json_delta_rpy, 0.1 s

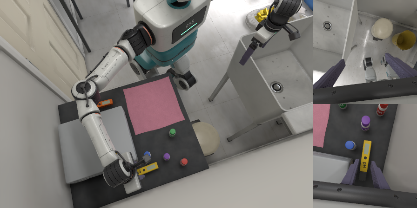R 455 -564 63, 6 16 -99, 94 -35 0, 38. L 418 140 177, 0 0 -100, 0 -100 0, 128. Base. Camera 539 -523 921, -28 23 -93, 66 75 -2

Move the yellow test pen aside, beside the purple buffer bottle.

{"right": {"position": {"x": 0.5, "y": 1.1, "z": -11.9}}}
